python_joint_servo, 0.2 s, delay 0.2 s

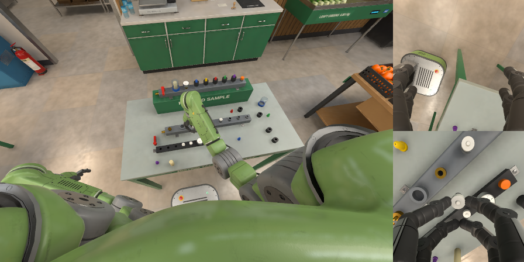R joints -19 -3 43 68 126 140 -84, 487 -56 941, 0 0 -100, -65 -76 0, 16, tips 18 -16 147, 18 16 147, -18 8 144, -18 -6 144. L joints 61 -28 61 81 118 151 -103, 248 492 968, 0 0 -100, 94 33 0, 126, tips 18 74 147, 18 -74 147, -18 -74 147, -18 74 147. Torso joints 814. Base. Head -10 62. Camera 96 -10 1642, 46 -9 -88, -18 -98 0
right.servo_j([-0.333, -0.046, 0.754, 1.193, 2.204, 2.441, -1.466])
right.gripper.move(0.016)
right.move_thumb(0.018, -0.016, 0.147)
right.move_index(0.018, 0.016, 0.147)
right.move_middle(-0.018, 0.008, 0.144)
right.move_ring(-0.018, -0.006, 0.144)
left.servo_j([1.058, -0.485, 1.057, 1.414, 2.058, 2.629, -1.803])
left.gripper.move(0.126)
left.move_thumb(0.018, 0.074, 0.147)
left.move_index(0.018, -0.074, 0.147)
left.move_middle(-0.018, -0.074, 0.147)
left.move_ring(-0.018, 0.074, 0.147)
torso.move(0.814)
base.move(0.000, 0.000, 0.000)
head.move(-0.179, 1.079)

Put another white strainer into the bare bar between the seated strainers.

right.servo_j([-0.104, -0.039, 0.817, 1.092, 2.243, 2.379, -1.946])
right.gripper.move(0.002)
right.move_thumb(0.018, -0.013, 0.146)
right.move_index(0.018, 0.011, 0.146)
right.move_middle(-0.018, 0.012, 0.145)
right.move_ring(-0.018, -0.010, 0.146)
head.move(-0.181, 1.078)
